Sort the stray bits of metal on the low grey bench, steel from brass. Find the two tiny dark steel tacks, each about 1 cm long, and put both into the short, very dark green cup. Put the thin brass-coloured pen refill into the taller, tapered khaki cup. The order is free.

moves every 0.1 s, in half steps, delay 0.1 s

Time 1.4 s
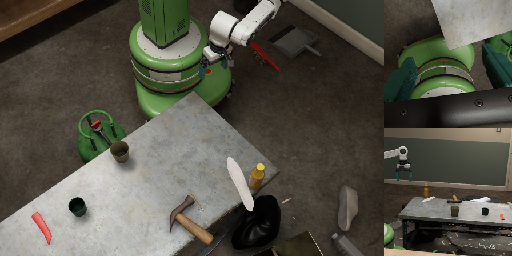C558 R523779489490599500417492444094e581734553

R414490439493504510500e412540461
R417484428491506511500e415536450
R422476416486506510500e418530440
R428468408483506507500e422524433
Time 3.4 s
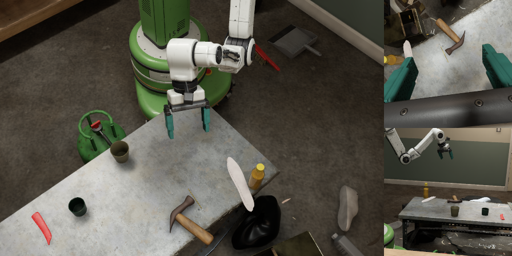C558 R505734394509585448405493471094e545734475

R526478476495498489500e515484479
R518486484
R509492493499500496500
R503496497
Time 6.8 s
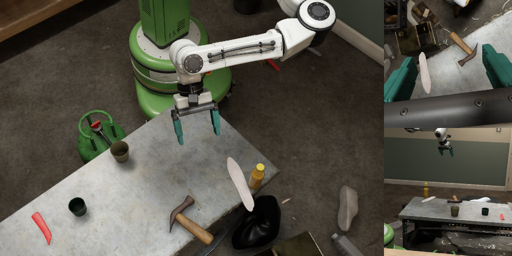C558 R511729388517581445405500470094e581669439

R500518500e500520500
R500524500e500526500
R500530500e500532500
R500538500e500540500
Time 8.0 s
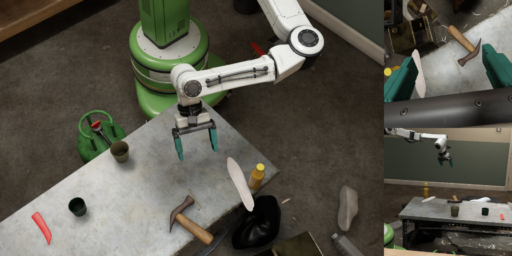C558 R511754388517581445405500470094e581693439

R499542502e500544500
R498542501e500542500
R500540500e500540500
R500538500e500540500
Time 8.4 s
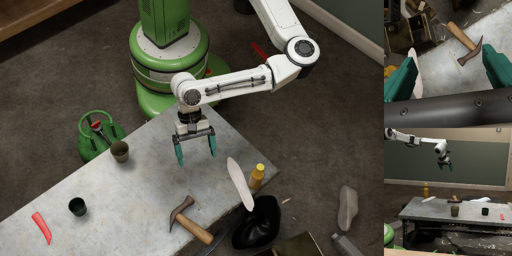C558 R511763388517581445405500470094e581702439

R500538500e500540500
R500538500e500540500
R500542500e500542500
R500542500e500542500
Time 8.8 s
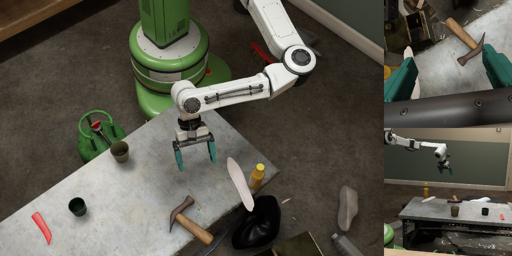C558 R511773388517581445405500470094e581714439

R500540500e500540500
R501538502e500538500
R501536502e500538500
R500540500e500540500
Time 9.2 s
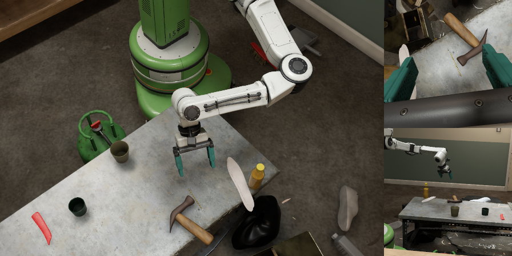C558 R511781388517581445405500470094e581720439

R500540500e500540500
R500538500e500540500
R500540500e500540500
R500538500e500540500
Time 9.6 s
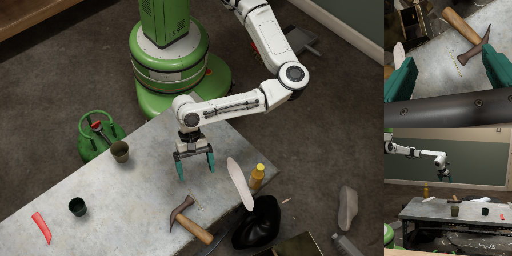C558 R511789388517581445405500470094e581729439

R500538500e500540500
R498540501e500540500
R500540500e500540500
R500540500e500540500
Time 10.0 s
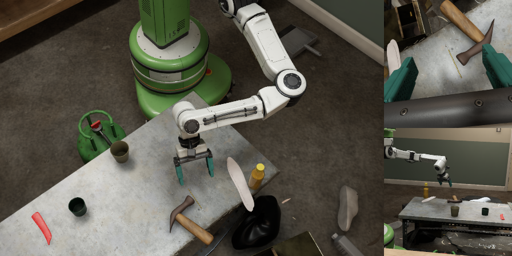C558 R511799388517581445405500470094e581740439

R500538500e500540500
R500536500e500538500
R500536500e500538500
R500538500e500538500
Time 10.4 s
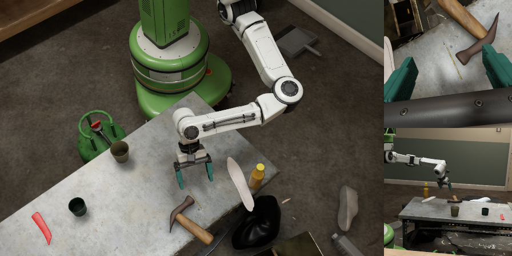C558 R511807388517581445405500470094e581746439

R500538500e500538500
R500538500e500538500
R500532500e500536500
R500526500e502530499
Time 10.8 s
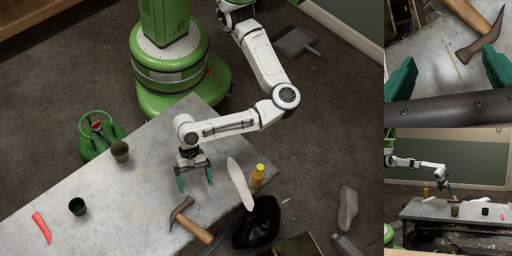C558 R511815388517581445405500470094e581754439

R499518502e502522499
R499510502e500514500
R500504500
hold
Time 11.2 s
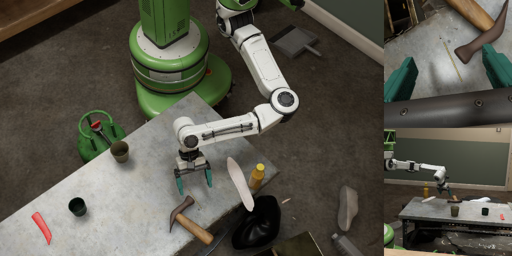C558 R511819388517581444405500470094e581759439

hold
hold
R494504508500494500460
R488510516500488500460
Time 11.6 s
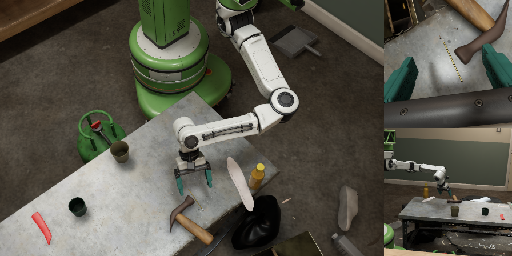C558 R511819388518581445405500470094e581760439

R483514521500480500460
R482518524502474501500
R479518527502474501460
R480514524500478500460
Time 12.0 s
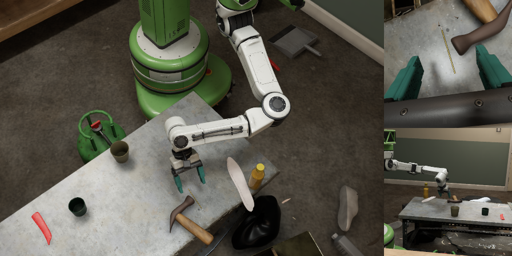C558 R507823394527582450412500453068e572764436

R485512519500484500460
R490510515502488499460
R494504508502494499468
R499502502500498500500
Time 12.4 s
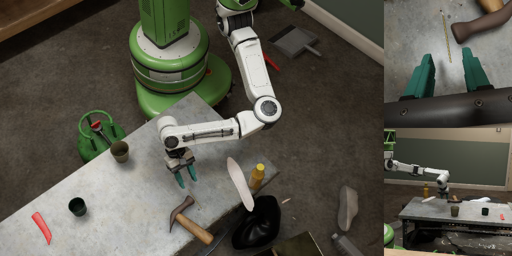C558 R504825397531582453416500445037e568767436

hold
R500500500
R499502498500500500494
R505516495
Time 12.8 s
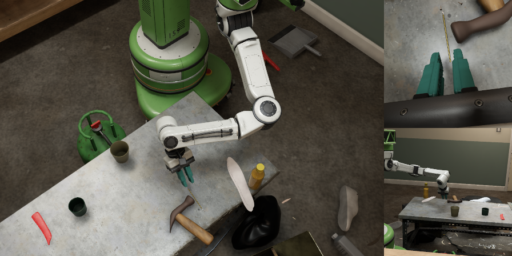C558 R504825397531582453417500445014e568767436

R509534489
R513544486
R511544487
R505538490
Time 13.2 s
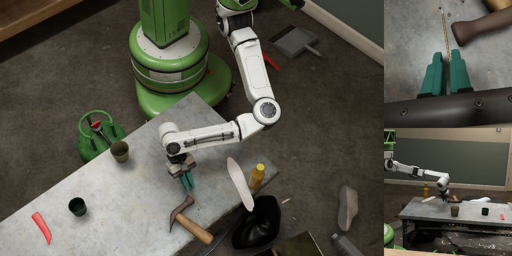C558 R506833394531582453417500445012e568770437

R503528495
R502514499
hold
R501504502500500500488
hold
